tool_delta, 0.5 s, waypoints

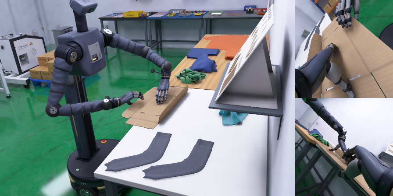R -114 754 1573, 73 61 30, 57 -79 23, 44, tips 15 16 125, 21 75 125, 4 75 125, -13 76 122, -28 78 109. L 45 781 1636, 6 100 2, 41 -4 91, 96, tips 16 37 105, 14 -137 97, 1 -149 102, -17 -139 104, -39 -123 85. Base. Camera 1575, -3 42 91, 100 8 0

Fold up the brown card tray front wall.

R496522487500500500487t499504499i500500500m500500500r500500500l500500500 L508503517490503503500t501500501i500500501m505508509r505512510 B500500500
